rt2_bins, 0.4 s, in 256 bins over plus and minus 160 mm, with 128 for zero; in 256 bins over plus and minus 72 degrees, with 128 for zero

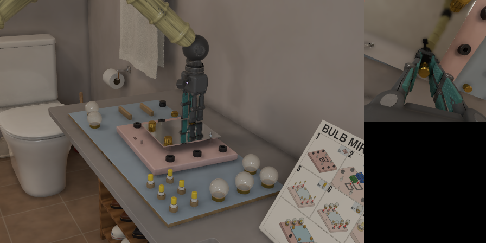R 863 -286 84, 0 0 -100, 9 100 0, 32. Camera -126 -1363 652, 61 70 -38, 76 -65 4

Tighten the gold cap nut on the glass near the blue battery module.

0 127 126 129 128 128 171 181
